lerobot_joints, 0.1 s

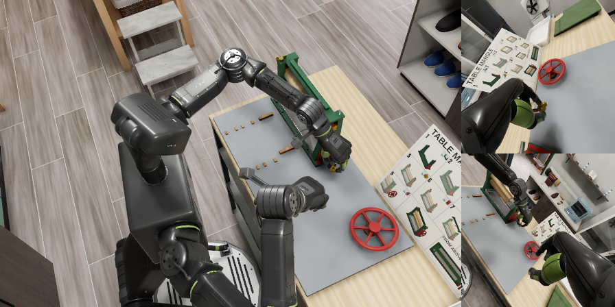R joints 122 62 -70 120 -72 91 -145, 352 -196 393, 0 0 -100, 86 50 0, 18, tips 15 24 124, 15 69 125, 7 44 74, -10 40 66, -22 39 59. L joints 98 28 -98 89 90 -49 11, 543 8 160, 1 -1 -100, -61 80 -1, 6, tips 15 -32 124, 15 -61 125, 6 -44 68, -10 -41 59, -21 -40 54. Torso joints 457. Base. Camera 161 -618 1310, 6 56 -82, 96 -26 -11
{"right_j1.pos": 121.9, "right_j2.pos": 62.0, "right_j3.pos": -70.2, "right_j4.pos": 119.7, "right_j5.pos": -72.1, "right_j6.pos": 91.2, "right_j7.pos": -144.7, "right_grip.pos": 18, "right_thumb_x.pos": 15.3, "right_thumb_y.pos": 24.0, "right_thumb_z.pos": 124.3, "right_index_x.pos": 15.0, "right_index_y.pos": 69.3, "right_index_z.pos": 125.3, "right_middle_x.pos": 6.7, "right_middle_y.pos": 43.8, "right_middle_z.pos": 74.5, "right_ring_x.pos": -10.1, "right_ring_y.pos": 40.4, "right_ring_z.pos": 66.1, "right_little_x.pos": -21.8, "right_little_y.pos": 38.6, "right_little_z.pos": 59.1, "left_j1.pos": 97.9, "left_j2.pos": 27.6, "left_j3.pos": -97.7, "left_j4.pos": 89.5, "left_j5.pos": 89.9, "left_j6.pos": -48.9, "left_j7.pos": 11.2, "left_grip.pos": 6, "left_thumb_x.pos": 15.1, "left_thumb_y.pos": -32.1, "left_thumb_z.pos": 124.1, "left_index_x.pos": 15.5, "left_index_y.pos": -61.3, "left_index_z.pos": 125.1, "left_middle_x.pos": 6.3, "left_middle_y.pos": -43.8, "left_middle_z.pos": 67.6, "left_ring_x.pos": -9.7, "left_ring_y.pos": -41.0, "left_ring_z.pos": 59.5, "left_little_x.pos": -21.4, "left_little_y.pos": -40.3, "left_little_z.pos": 54.0, "t1.pos": 457.1, "forward.pos": 0.0, "left.pos": 0.0, "turn_left.pos": 0.0}

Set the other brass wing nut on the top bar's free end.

{"right_j1.pos": 121.9, "right_j2.pos": 62.0, "right_j3.pos": -70.2, "right_j4.pos": 119.7, "right_j5.pos": -72.1, "right_j6.pos": 91.1, "right_j7.pos": -144.6, "right_grip.pos": 18, "right_thumb_x.pos": 15.2, "right_thumb_y.pos": 24.1, "right_thumb_z.pos": 124.3, "right_index_x.pos": 15.1, "right_index_y.pos": 69.5, "right_index_z.pos": 125.1, "right_middle_x.pos": 6.6, "right_middle_y.pos": 43.9, "right_middle_z.pos": 74.7, "right_ring_x.pos": -10.1, "right_ring_y.pos": 40.4, "right_ring_z.pos": 66.3, "right_little_x.pos": -21.6, "right_little_y.pos": 38.8, "right_little_z.pos": 58.7, "left_j1.pos": 101.5, "left_j2.pos": 30.3, "left_j3.pos": -95.9, "left_j4.pos": 87.7, "left_j5.pos": 91.5, "left_j6.pos": -53.5, "left_j7.pos": 13.3, "left_grip.pos": 0, "left_thumb_x.pos": 15.3, "left_thumb_y.pos": -36.6, "left_thumb_z.pos": 123.0, "left_index_x.pos": 16.4, "left_index_y.pos": -57.1, "left_index_z.pos": 124.4, "left_middle_x.pos": 6.2, "left_middle_y.pos": -43.8, "left_middle_z.pos": 67.7, "left_ring_x.pos": -9.9, "left_ring_y.pos": -41.0, "left_ring_z.pos": 58.9, "left_little_x.pos": -20.7, "left_little_y.pos": -40.1, "left_little_z.pos": 54.2, "t1.pos": 457.3, "forward.pos": 0.0, "left.pos": 0.0, "turn_left.pos": 0.0}
